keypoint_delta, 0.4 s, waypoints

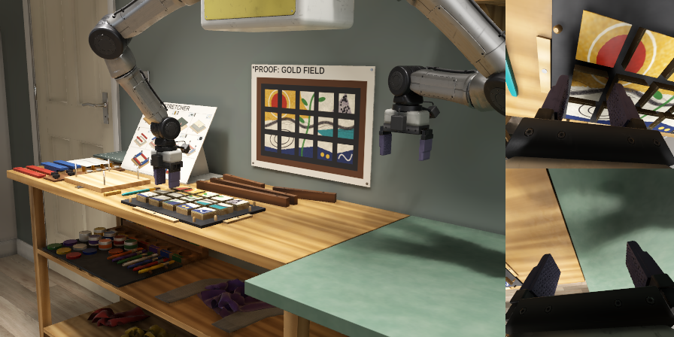R 372 229 1372, 0 100 0, 72 0 -69, 94. L -271 391 1761, 0 100 1, 76 0 -66, 56. Base. Camera 446, 0 19 98, 100 0 0

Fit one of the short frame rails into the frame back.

R501500500499500499499499499 L573493547492500533507501465 B500500500
